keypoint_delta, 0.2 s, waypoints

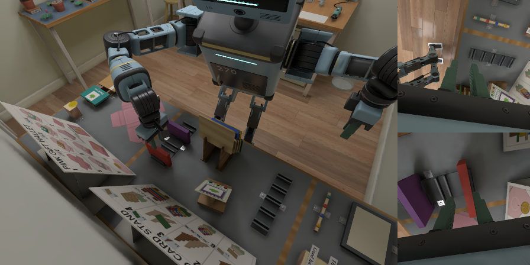R -177 661 466, 0 100 0, -59 0 -81, 33. L 403 485 369, 0 100 0, -58 0 -81, 22. Base. Camera 785, -2 79 61, 100 3 0

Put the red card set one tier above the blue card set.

R494502496500501498500500498 L500500500 B500500500
